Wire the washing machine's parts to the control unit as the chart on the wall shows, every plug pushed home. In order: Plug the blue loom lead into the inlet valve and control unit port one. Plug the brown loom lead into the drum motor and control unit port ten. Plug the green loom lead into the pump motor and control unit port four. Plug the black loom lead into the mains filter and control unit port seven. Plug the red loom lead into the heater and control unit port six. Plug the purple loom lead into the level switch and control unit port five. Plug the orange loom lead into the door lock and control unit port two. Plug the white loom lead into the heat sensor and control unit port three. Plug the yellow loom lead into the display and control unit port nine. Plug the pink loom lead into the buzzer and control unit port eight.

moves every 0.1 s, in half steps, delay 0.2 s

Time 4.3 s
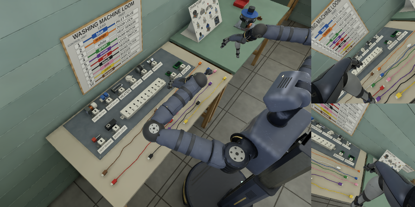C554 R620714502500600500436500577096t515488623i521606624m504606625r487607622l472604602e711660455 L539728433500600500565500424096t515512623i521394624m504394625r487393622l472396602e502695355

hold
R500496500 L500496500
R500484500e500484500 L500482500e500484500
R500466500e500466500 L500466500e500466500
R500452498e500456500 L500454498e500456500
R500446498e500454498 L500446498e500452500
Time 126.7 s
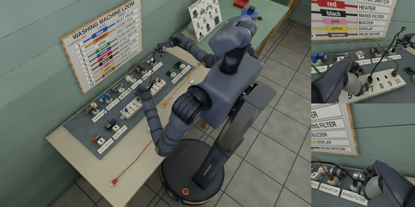C554 R513777565456575450426501568016t515525624i516568626m507544572r490540565l478539558e594737506 L491780479538577552579503438016t515475624i515431625m506456571r490460564l479461559e516759363

R525402523512502501500 L482442456491504512500m500500502
R519400505514502501500 L499448452488504514500
R520404486512504501500 L518458451486506515500m500501501
R526418461512504501500e528524484 L537472449486506517500
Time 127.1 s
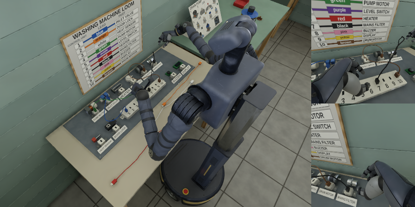C554 R520757573455578457428496569016t515525624i516568626m507544574r490540566l479539560e600734511 L486767470534581548578504437016t515475624i515431625m506456573r490460566l478461559e508755357

R533432438514502503500e536536472 L549482450486504517500
R540452421514502503500e545544459 L550490454486504517500
R542468409512502501500 L543494459486506517500
R544484402512502501500 L520498468486506515500
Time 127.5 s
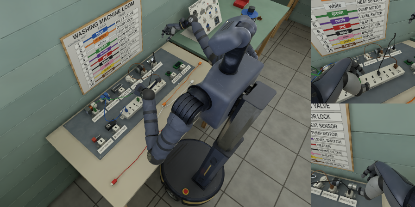C554 R526738566453581466430488570016t515525624i516568626m507544574r490540566l479539560e607739508 L493760459525589538575507434015t515475624i515431625m506457574r490460566l478461559e507754351

R545490400512502501500 L494498474486506515500
R545496400512502501500 L470498472486506517500
R542500401512502501500 L453500466486506517500
R540502403512502501500e545532424 L444500460486504517500
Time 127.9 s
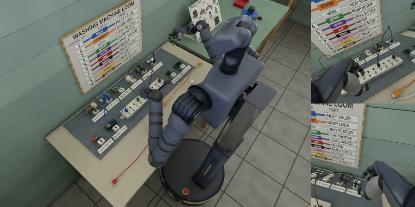C554 R536733545451584477432480570016t515525624i516568626m507544574r490540566l479539560e619748496 L497759451515595528571509430015t515475624i515431625m506457574r490460566l478461559e506753347

R532502409512502501500 L439500452486504517500
R513502429512502501500 L438500448486506517500
R491502451512502501500 L443500447486506517500
R480502473510502500500 L455500458488504516500
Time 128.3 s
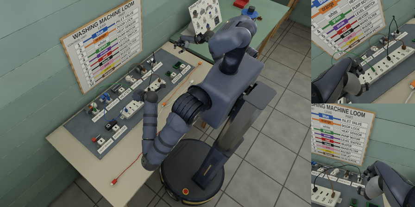C554 R544733525450585487434472570016t515525624i516568626m507544574r490540566l479539560e629755480 L485759442503598517567511427015t515475624i515431625m506457574r490460566l478461559e499746341

R478500489508502502500 L470500472491502510500
R486500499 L485500486
L497500497500500502500
hold
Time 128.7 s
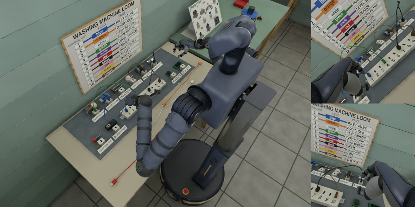C554 R541733518449586495436466568016t515525624i516568626m507544574r490540566l479539560e629757474 L474759432493599508563511423015t515475624i515431625m506457574r490460566l478461559e494738332

hold
hold
hold
hold
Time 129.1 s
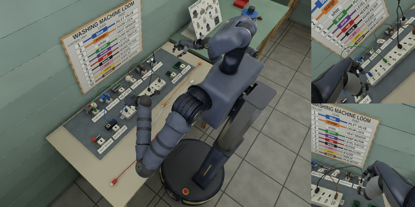C554 R541733518449586495436465568016t515525624i516568626m507544574r490540566l479539560e628758474 L474759431492599508563511423015t515475624i515431625m506457574r490460566l478461559e494738331

B499500501
B492500507
B481500516
B469499526
R506494491 L504496491 B459499536
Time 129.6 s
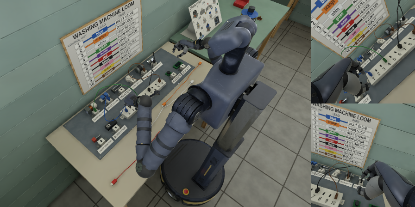C554 R540733517449586494435466568016t515525624i516568626m507544574r490540566l479539560e629757473 L474760430492599508564511424015t515475624i515431625m506457574r490460566l478461559e495738330

B450498543
R503498497 L503498497 B443497548
B438497552
L502498499 B435497552
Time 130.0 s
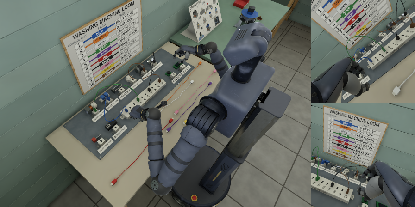C554 R541733500449586490429465561016t515525624i516568626m507544574r490540566l479539560e634757465 L484759407491599507571511431015t515475624i515431625m506457574r490460566l478461559e515738309

B435497553
B437497552
B442497549
B449498543
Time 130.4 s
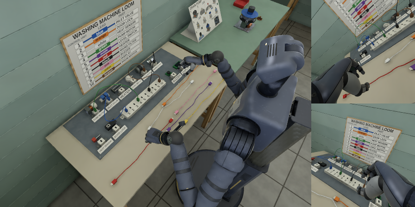C554 R547733473452586482420465549016t515525624i516568626m507544574r490540566l479539560e644758454 L506759371490599506581511443015t515475624i515431625m506457574r490460566l478461559e552737280

B457498534
B466499526
L497502503 B478499517
R497502503 L497502505 B490499508
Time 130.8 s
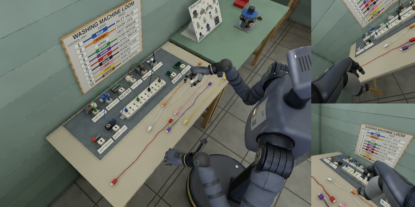C554 R555733452454586475414465538016t515525624i516568626m507544574r490540566l479539560e653758446 L528759345489599505588512454015t515475624i515431625m506457574r490460566l478461559e585737261

hold
hold
hold
hold
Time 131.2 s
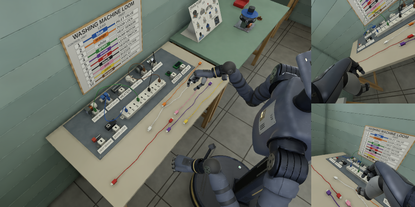C554 R558733447455586474413465535016t515525624i516568626m507544574r490540566l479539560e656758444 L534759340489599504590512457015t515475624i515431625m506457574r490460566l478461559e594738258

hold
hold
hold
hold
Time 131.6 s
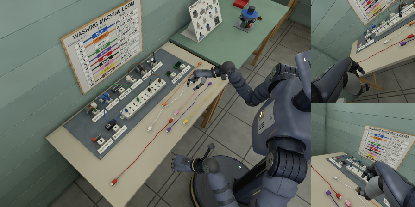C554 R558733447455586474413465535016t515525624i516568626m507544574r490540566l479539560e656758444 L534759340489599504590511457015t515475624i515431625m506457574r490460566l478461559e594738258

hold
R495504495503502497500 L486500499498500501500 B500500500
R488512489508504494500 L464500497495502503500
R477522484513506487500 L435502497491504504500
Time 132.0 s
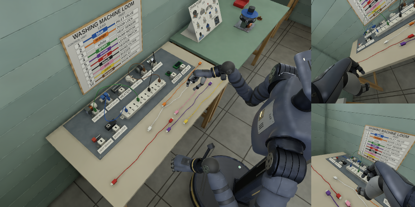C554 R558733447455586474413465535016t515525624i516568626m507544574r490540566l479539560e656758444 L534759340489599504590511457015t515475624i515431625m506457574r490460566l478461559e594738258

R468530478517510481500 L413504495486504507500
R463534473522512478500 L399504494482504508500
R464538471524512477500 L395506493481504510500
R464540471526512477500 L396506496481504512500
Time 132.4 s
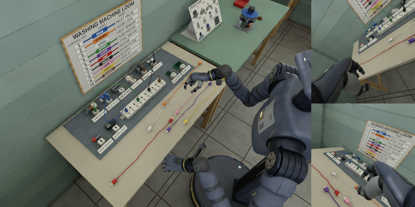C554 R553738444463591484412470536016t515525624i516568626m507544574r490540566l479539560e650758443 L521760339486599497588511455015t515475624i515431625m506457574r490460566l478461559e586737261

R464542471526512477500e443492497 L398510496481506512500
R463544473526514476500e442484509 L402514495481506512500
R465544475525514475500e439478514 L407516494479504511500
R469544476525512475500e438478510 L413518495479504511500
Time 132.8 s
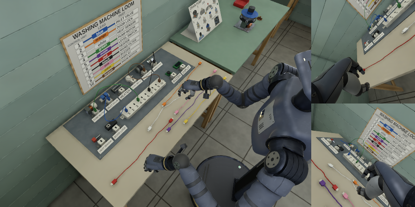C554 R546747438479598505411479540016t515525624i516568626m507544574r490540566l479539560e638757441 L497761337479596483586510450015t515475624i515431625m506457574r490460566l478461559e573736269

R471546476526512476500e440482492 L420520497481506512500
R473548477526514476500 L429522497481506512500
R474548479526514476500 L433526496478506513500
R476548482527512474500 L439530498478506513500
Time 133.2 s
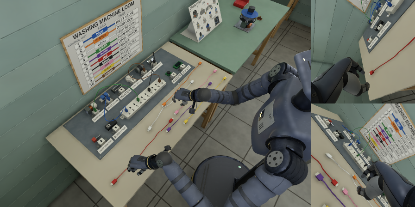C554 R539757434499597525412487545016t515525624i516568626m507544574r490540566l479539560e625753442 L478765336471591469583508445015t515475624i515431625m506457574r490460566l478461559e564735278

R478548482525512473500 L445532499479506511500
R481550485525514475500 L453534499481506512500
R483550486526514477500 L459536500481506512500
R485552486526512476500e447470471 L467540500479506511500
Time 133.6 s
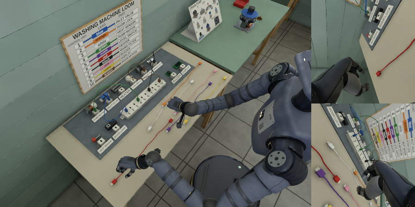C554 R535767430521588543415495553016t515525624i516568626m507544574r490540566l479539560e613750433 L463771334463582456580505441015t515475624i515431625m506457574r490460566l478461559e559734286

R486554488525512475500e442460478 L471542501479506511500
R487558495522512478500e445458472 L477550501483504510500
R491560496518510484500e453462464 L481552502486504509500
R497550497511506488500e468470470 L488546499490502506500
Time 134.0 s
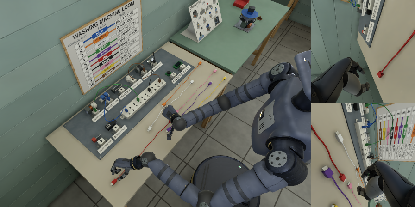C554 R532778428541572556420499560016t515525624i516568626m507544574r490540566l479539560e602743426 L455779334454571446577502437015t515475624i515431625m506457574r490460566l478461559e557734294

R499536498505502495500e480480481 L494532501495502503500
R500520500 L500516502
L502504500
R502500500498500500500
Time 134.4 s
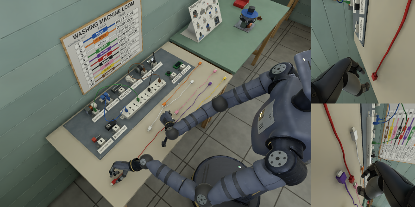C554 R531789427550561561423500564016t515525624i516568626m507544574r490540566l479539560e594736419 L451789334451565442576500435015t515475624i515431625m506457574r490460566l478461559e556736301

hold
R500500500
hold
L500500500
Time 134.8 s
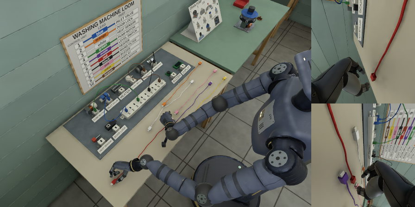C554 R531789427551562560423500564016t515525624i516568626m507544574r490540566l479539560e594736419 L452789334450564442576500435015t515475624i515431625m506457574r490460566l478461559e556736301

hold
R500500500t500501501i499499500 L500502500
R500506500t501503500i500495499l500500499 L500508498t500496499i500505499m500500499r500500499l501500500
R498514500t500501500i500499500l500499500 L499514498t500499500i500502500m500499500r500500499
R499522498l500499500e492492490 L499520498t500495499i500505499m500500499
R500524498l500500501e492490492 L500524498t500501501i500499501m500500501r500500501
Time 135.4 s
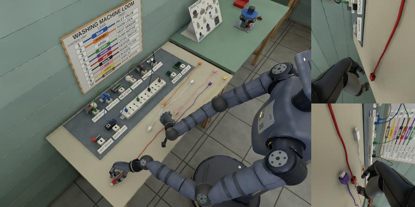C554 R531790427550562560423500564013t515527624i515566625m507544574r490540566l479539559e594736419 L452790333450564442576500435012t515473624i515434625m507457574r490460566l479461559e556736301

R500522500l500501500e494494490 L500524498t500497499i500504499m499500500r500500499
R500518500e494494490 L500520500500498500500t500502501i500498501m500500501r500500501
R500512500e494494492 L500512500i500498500
R500508500e495494495 L500508500
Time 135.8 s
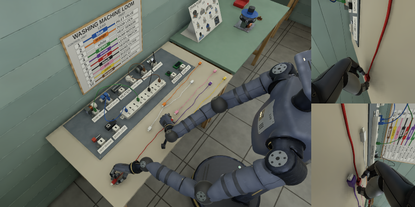C554 R531795427551562560423500564014t515526624i515567626m507544574r490540566l478539560e592735416 L451796333450564442576500435009t515471624i515436625m506457574r490460566l479461559e557736304

Re497498497
hold
L500502500
Li499500500
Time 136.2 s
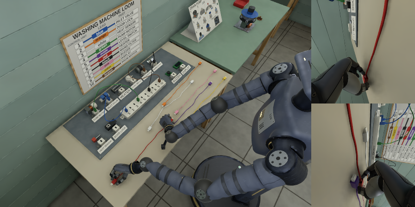C554 R531797427550562560423500564014t515526624i515567626m507544574r490540566l478539560e591733415 L451797333451564441577500436013t515473625i515433625m507457575r490460567l479461559e556736305

Rt500504500i500495500 Lt501495500i500503500
Ri500494500 Lt501494500i500504500
Rt500504500i500494500 Lt501494500i500505500
Rt500504500i501493500 Lt501494500i501505500
Ri501493500 Lt501494500i501505500
Rt500502499i501495498 Lt501498499i500502499r500500499
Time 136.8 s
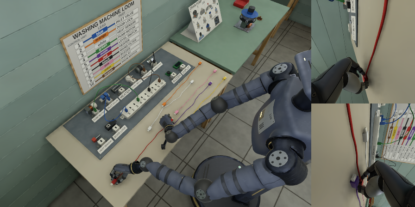C554 R531797427550562560423500564008t515530624i515562626m507544574r490540566l478539560e591733415 L451797333451564441577500436007t514469625i515436625m507457574r490460567l479461559e556736306

Rt501509497i502489495m500500498r500500498l501500498 Lt501492497i501509497m500500498r500500498l500500499
Rt502516495i503484493m500500497r500500497 Lt502485495i503516495m500500497r500500497l500500497
Rt501511497i501491497m500500497r500500497l501500497 Lt502483494i503517494m500500497r500500497
Rt501508498i501493498m500500497r500500497 Lt502482493i503519493m500500497r500500497l501500497
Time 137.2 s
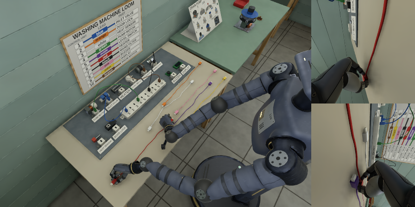C554 R531797427550562560423500564006t515530624i516559625m507544573r490540566l479539559e591733415 L451797333451564441577500436005t514467625i515437625m507457574r490460566l479461559e556736306

Rm500500497r500500497l500500498 Lt502483494m500500497r500500497
Rm500500497r500500497l500500498 Lt502486495i503515495m500500497r500500497l501499498
Rm500500497r500500497l500500498 Lt502484495i503517494m500500497r500500497l500500498
Rt501506499i501494499 Lt502483494i503518493m500500497r500500497l500500498
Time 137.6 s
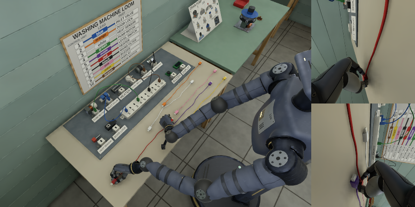C554 R531797427551562560423500564006t515531624i516559625m507544569r490540562l479539556e591733415 L451797333451564442577500436003t515466624i515438625m507456570r490460562l479461555e556736306

Rt500502500i500498500m500500501r500500501l500500501 Lm500500497l500500498
Rt500499500i500501500 Lt502485495i503515495m500500497r500499498l500499498
Rt500498500i500502500 Lt502483494i503517494m500500497
Rt500498499i500503499 Li503518494m500499498l500499499
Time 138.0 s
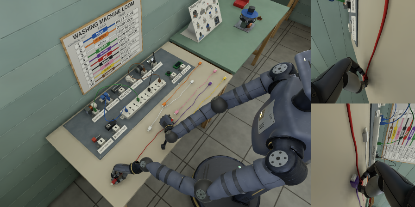C554 R531797427550562560423500564007t515530624i516559626m507544567r490540560l479540554e591733415 L451797333451564442577500436003t515466624i515438625m507456566r491460558l479460553e557736305

Lr499499499l500499499
Rt500499500 Lm500499499
Rt500501500
Ri499501500 Li503518493r500498499
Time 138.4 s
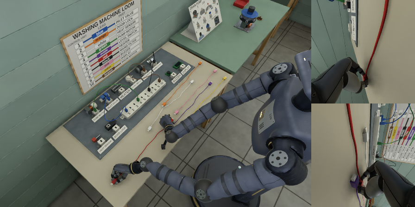C554 R531797427550562560423500564010t515528624i516562625m507544568r490540561l478540555e591733415 L451797333451564441577500436004t515466624i515439625m507455563r490459557l479459551e557737305

Ri499501501
Ri499502500m500500501r500500501
Ri500502500
hold
